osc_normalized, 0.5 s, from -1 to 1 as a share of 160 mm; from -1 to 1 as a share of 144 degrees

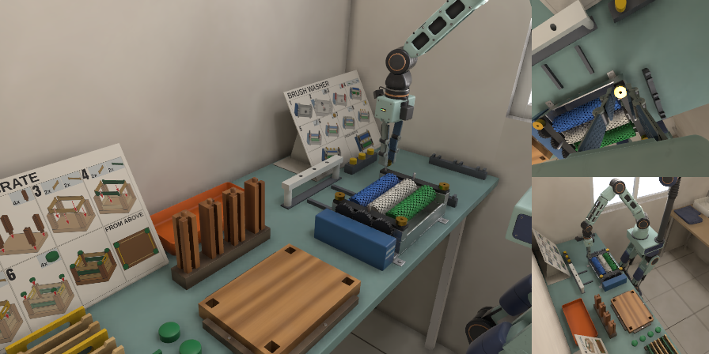R 487 -64 126, 1 0 -100, -18 -98 0, 24. Base. Camera -48 1045 654, 60 -66 -45, -74 -68 0

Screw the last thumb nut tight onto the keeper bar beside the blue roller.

[0.002, 0.002, -0.058, -0.001, 0.001, 0.000, 1.00, 0.000, 0.000, 0.000]
